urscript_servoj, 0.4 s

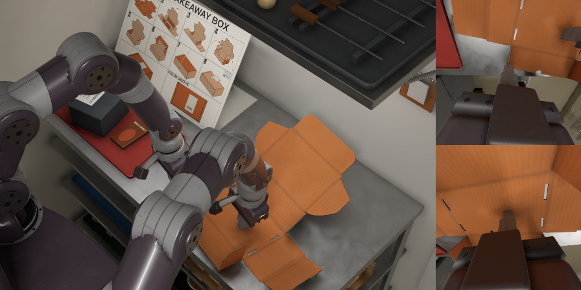R joints -17 57 21 73 13 27 14, 506 -32 15, 2 12 -99, -16 -98 -12, 0. L joints -10 23 42 92 -1 18 1, 435 124 97, 9 -1 -100, -17 -99 0, 0. Torso joints 807. Base. Camera -163 -623 1311, 46 47 -75, 71 -70 0
servoj([-0.2891, 0.9980, 0.3584, 1.2720, 0.2351, 0.4662, 0.2485]) # right
rq_move(255) # right
servoj([-0.1742, 0.3984, 0.7249, 1.6091, -0.0119, 0.3147, 0.0128]) # left
rq_move(255) # left
set_torso([0.807])
set_base([0.000, 0.000, 0.0000])

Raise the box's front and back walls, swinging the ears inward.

servoj([-0.2897, 1.0132, 0.3611, 1.2636, 0.2415, 0.4623, 0.2429]) # right
servoj([-0.1712, 0.3955, 0.7381, 1.6173, -0.0044, 0.2822, 0.0035]) # left
